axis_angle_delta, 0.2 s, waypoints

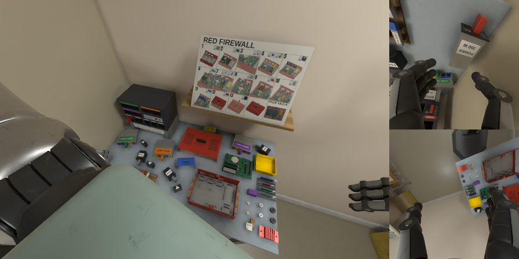R 383 -271 1329, 0 0 -100, 0 100 0, 126, tips 0 -75 145, 23 74 147, 0 74 147, -23 74 147. L 145 701 965, 37 19 -91, -48 88 -2, 71, tips 0 45 145, 23 -43 147, 0 -44 147, -23 -44 147. Base. Camera 116 44 1653, 54 36 -76, 56 -83 0

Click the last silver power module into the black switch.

right position: 0.0 0.0 0.0
left position: -1.6 0.1 -1.9; rotation: -0.21 0.29 0.94 1.6; gripper: 7.0; thumb: 0.0 0.0 0.0; index: 0.0 0.0 0.0; middle: 0.0 0.0 0.0; ring: 0.0 0.0 0.0
base: 0.0 0.0 0.0
